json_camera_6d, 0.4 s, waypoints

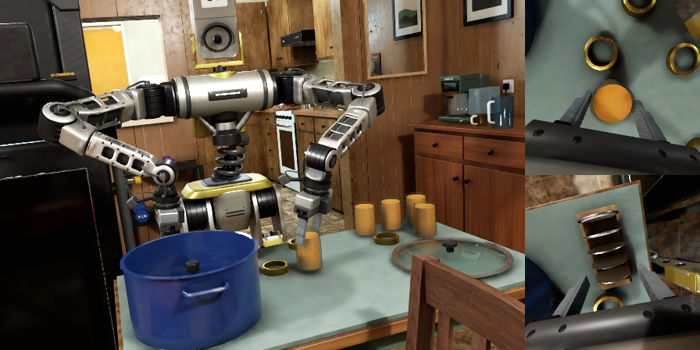R -250 197 1278, -2 97 24, -31 -24 92, 78. L 115 153 1232, -12 94 33, 56 -21 80, 65. Base. Camera 492, -9 -98 -18
{"right": {"position": [-0.250, 0.197, 1.278], "rotation": [-0.949, 0.057, -0.309, -0.313, -0.237, 0.920], "gripper": 0.078}, "left": {"position": [0.115, 0.153, 1.232], "rotation": [-0.821, -0.282, 0.497, 0.558, -0.208, 0.803], "gripper": 0.065}, "base": [0.000, 0.000, 0.000]}

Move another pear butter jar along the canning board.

{"right": {"position": [-0.248, 0.227, 1.284], "rotation": [-0.946, 0.056, -0.319, -0.324, -0.227, 0.919], "gripper": 0.078}, "left": {"position": [0.115, 0.159, 1.234], "rotation": [-0.815, -0.284, 0.505, 0.566, -0.204, 0.799], "gripper": 0.080}, "base": [0.000, 0.000, 0.000]}
